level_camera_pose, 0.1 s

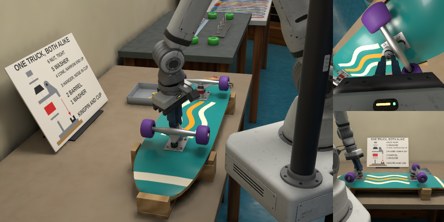R 11 532 1050, 6 97 25, -71 22 -67, 13. Base. Camera 1489, -1 43 90, 100 3 0
R503633513506597525429522433013 B500500500

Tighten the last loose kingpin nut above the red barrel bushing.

R503633513506597525417519447010
